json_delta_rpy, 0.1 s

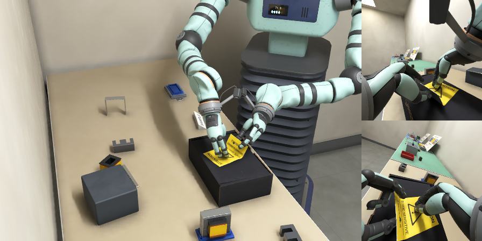R 644 -69 883, -5 34 -94, 99 15 0, 0, tips 13 36 105, 18 44 105, 4 39 103. L 606 -41 897, 63 -52 -58, -77 -53 -35, 18, tips 11 -19 104, 12 -62 105, 5 -37 61. Base. Camera 1539 141 1542, -80 -30 -52, -35 94 -1

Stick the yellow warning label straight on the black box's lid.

{"right": {"position": {"x": -0.2, "y": 0.5, "z": 0.0}}, "left": {"position": {"x": 0.7, "y": 1.3, "z": 0.6}, "rotation": {"roll": 1.1, "pitch": -1.5, "yaw": -1.9}, "grip": 0.26, "index": {"index_x": 0.3, "index_y": 1.3, "index_z": -0.1}}}
